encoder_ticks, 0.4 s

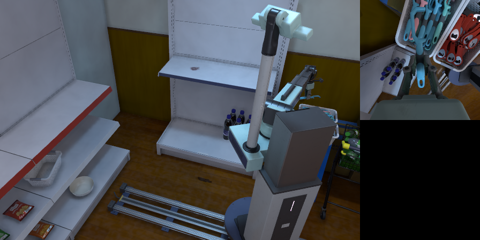R joints 46 84 163 124 -8 -77 51, 561 -577 382, -1 -18 -98, -100 10 -1, 17. Torso joints 658. Base. Camera -1096 787 1621, 78 -18 -60, -22 -97 -1
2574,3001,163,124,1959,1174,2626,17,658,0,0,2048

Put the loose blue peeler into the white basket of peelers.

2639,2947,182,143,1942,1204,2771,0,658,0,0,2048
